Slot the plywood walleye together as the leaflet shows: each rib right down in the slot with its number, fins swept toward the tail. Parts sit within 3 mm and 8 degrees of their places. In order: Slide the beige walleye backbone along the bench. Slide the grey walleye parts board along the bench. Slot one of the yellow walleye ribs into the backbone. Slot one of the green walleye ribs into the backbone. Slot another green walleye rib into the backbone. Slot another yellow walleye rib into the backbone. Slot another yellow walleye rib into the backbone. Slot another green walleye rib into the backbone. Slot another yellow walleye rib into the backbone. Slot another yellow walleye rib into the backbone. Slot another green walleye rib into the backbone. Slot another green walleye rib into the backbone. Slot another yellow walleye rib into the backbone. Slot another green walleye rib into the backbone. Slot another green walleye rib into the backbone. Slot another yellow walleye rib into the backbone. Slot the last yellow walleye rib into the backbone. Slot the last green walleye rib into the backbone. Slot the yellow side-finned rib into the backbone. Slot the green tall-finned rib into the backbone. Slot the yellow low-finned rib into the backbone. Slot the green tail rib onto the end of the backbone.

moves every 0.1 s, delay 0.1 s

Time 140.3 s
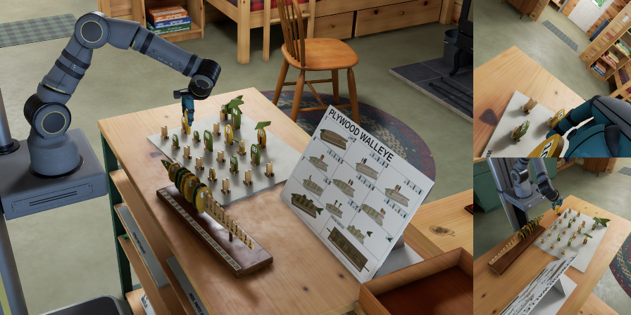C532 R463721652489599497476500597027t512512604i514566605m506537553e406645634

R512498451500525500500
R512499452500525500500
R512500453500525500500
R512500454500525500500
R512500454500525500500
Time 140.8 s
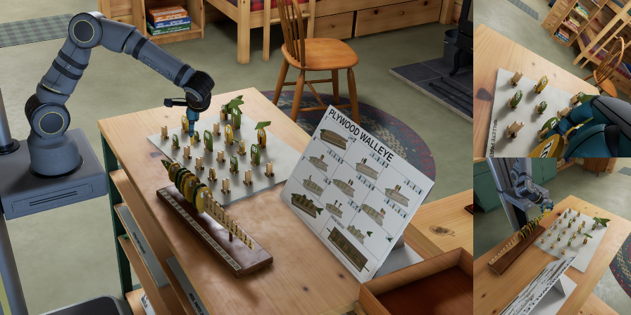C532 R468720633488599502510499600027t512512604i514566605m506537553e406644628

R511500453500525500500t503520497i501480496m500501499
R512500453500525500500e504502491
R511500453500525500500e505503492
R512500452500525500500
R512500451500525500500
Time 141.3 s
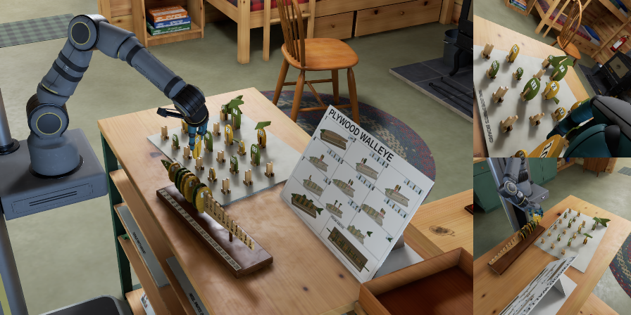C532 R472720615489599506543499590027t514512605i512565605m506538553e407644624

R512500450500525500500
R512500450499525500500
R513500450499524500500t500520496
R512501453499522500500
R511502457500519499500
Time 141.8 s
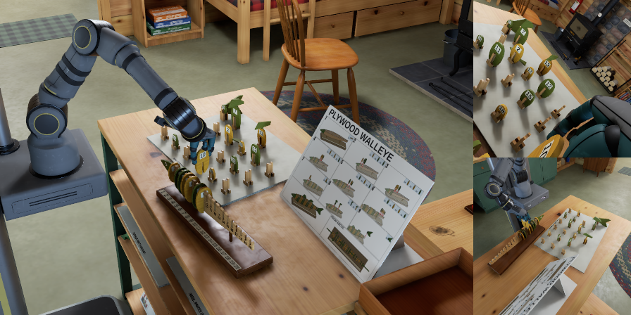C532 R478720594492599509572500569027t513512605i512566605m506538553e411647619

R509505465500515499500
R506507473500511499500
R504506484500507500500
hold
hold
